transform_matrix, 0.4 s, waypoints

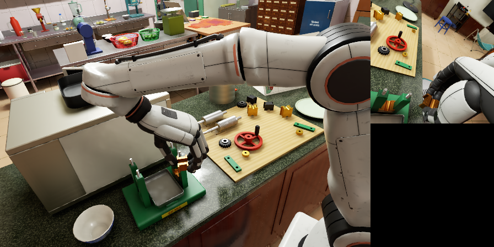R 466 97 194, -1 -1 -100, -66 -75 1, 24, tips 20 45 176, 30 90 177, 5 90 178, -18 85 173, -39 88 155. Base. Camera 124 412 626, 58 -59 -56, -75 -66 -9
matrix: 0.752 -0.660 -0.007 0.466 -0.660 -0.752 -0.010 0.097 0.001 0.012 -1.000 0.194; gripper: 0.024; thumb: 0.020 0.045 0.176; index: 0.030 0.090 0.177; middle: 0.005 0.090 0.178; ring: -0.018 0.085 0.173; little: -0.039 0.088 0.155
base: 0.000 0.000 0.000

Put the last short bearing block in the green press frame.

matrix: 0.907 -0.421 -0.004 0.548 -0.421 -0.907 -0.003 0.160 -0.002 0.005 -1.000 0.217; gripper: 0.010; thumb: 0.022 0.059 0.172; index: 0.030 0.083 0.176; middle: 0.006 0.085 0.176
